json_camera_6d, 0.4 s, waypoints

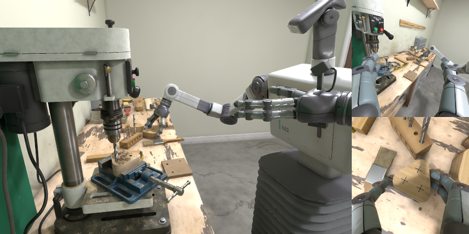R -122 75 1196, -41 91 -4, -61 -25 75, 86, tips 0 -52 146, 12 51 147, -12 51 147. L 188 -40 500, -67 -16 72, 72 -34 60, 126, tips 0 75 145, 12 -74 147, -12 -74 147. Camera 1338, -1 -95 -32
{"right": {"position": [-0.122, 0.075, 1.196], "rotation": [-0.674, -0.333, -0.660, -0.614, -0.246, 0.750], "gripper": 0.086, "thumb": [0.000, -0.052, 0.146], "index": [0.012, 0.051, 0.147], "middle": [-0.012, 0.051, 0.147]}, "left": {"position": [0.188, -0.040, 0.500], "rotation": [-0.146, -0.927, -0.346, 0.724, -0.339, 0.601], "gripper": 0.126, "thumb": [0.000, 0.075, 0.145], "index": [0.012, -0.074, 0.147], "middle": [-0.012, -0.074, 0.147]}}

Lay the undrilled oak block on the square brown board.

{"right": {"position": [-0.122, 0.081, 1.198], "rotation": [-0.674, -0.333, -0.660, -0.613, -0.247, 0.750], "gripper": 0.057, "thumb": [0.000, -0.042, 0.146], "index": [0.012, 0.036, 0.147], "middle": [-0.012, 0.035, 0.147]}, "left": {"position": [0.188, -0.040, 0.500], "rotation": [-0.145, -0.927, -0.346, 0.724, -0.338, 0.601], "gripper": 0.126, "thumb": [0.000, 0.075, 0.145], "index": [0.012, -0.074, 0.147], "middle": [-0.012, -0.074, 0.147]}}
